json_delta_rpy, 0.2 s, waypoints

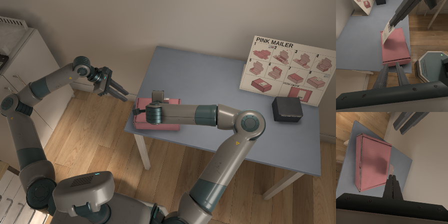R 615 -37 187, 69 14 -71, 69 14 71, 0. L 612 146 159, 10 -56 -82, -98 -17 0, 27. Base. Camera -22 -260 1207, 49 15 -86, 24 -97 -3

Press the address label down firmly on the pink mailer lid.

{"right": {"position": {"x": -1.9, "y": 0.0, "z": -18.9}, "rotation": {"roll": 0.0, "pitch": 0.1, "yaw": -0.5}}, "left": {"position": {"x": 0.5, "y": -1.8, "z": -0.5}}, "base": {"forward": -0.1, "left": 0.0, "turn_left": 0.0}}
